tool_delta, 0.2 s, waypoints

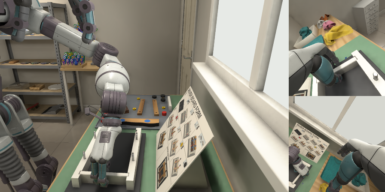R -181 29 421, 0 100 0, 100 0 -5, 119, tips 21 -14 152, 30 130 154, 6 130 155. L -143 505 555, -1 100 1, 7 -1 100, 28, tips 21 -34 153, 33 -82 155, 9 -82 154. Base. Camera 561, 0 36 93, 100 1 0

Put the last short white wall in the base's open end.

R500500500t500500500 L497507474500500499504t500503500i500498500m500498500 B500500500
